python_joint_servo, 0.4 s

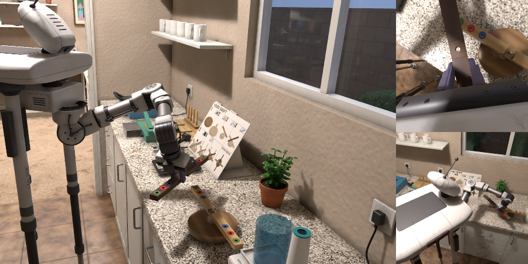R joints -33 112 92 104 83 104 -147, 718 -80 1051, 9 42 -90, 98 -20 0, 29. Torso joints 670. Base. Camera 1047 -1189 1626, -22 92 -33, 97 24 4
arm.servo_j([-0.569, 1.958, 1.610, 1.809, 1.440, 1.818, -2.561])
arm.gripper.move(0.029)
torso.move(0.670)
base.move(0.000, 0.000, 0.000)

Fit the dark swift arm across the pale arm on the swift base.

arm.servo_j([-0.564, 1.953, 1.615, 1.804, 1.462, 1.807, -2.516])
arm.gripper.move(0.000)
